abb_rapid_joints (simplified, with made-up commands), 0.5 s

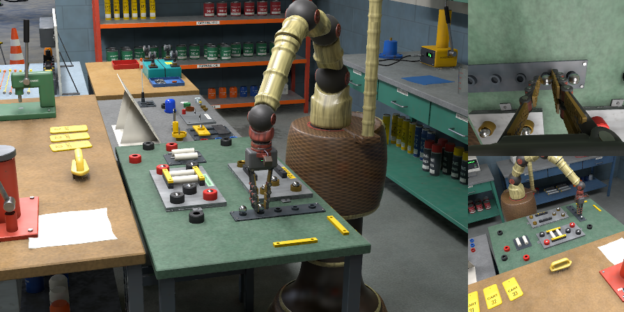R joints -45 31 30 75 0 44 138, 489 461 34, 0 -1 -100, 100 -5 0, 24. Torso joints 248. Base. Camera 1176 2330 832, -29 -91 -31, -95 31 0
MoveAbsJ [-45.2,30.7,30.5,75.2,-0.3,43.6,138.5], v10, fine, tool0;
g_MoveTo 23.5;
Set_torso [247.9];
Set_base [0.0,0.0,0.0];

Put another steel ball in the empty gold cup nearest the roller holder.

MoveAbsJ [-43.9,25.4,30.9,79.4,-0.3,44.3,137.1], v100, fine, tool0;
g_MoveTo 18.7;
